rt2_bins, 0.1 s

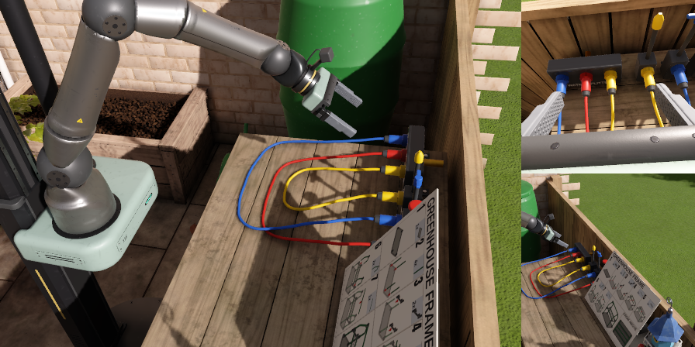R 642 259 1065, 79 0 -62, 1 -100 0, 110. Base. Camera 735 -715 1754, -24 71 -66, 96 26 -8

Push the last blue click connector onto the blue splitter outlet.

0 121 116 138 128 128 128 0 128 128 128
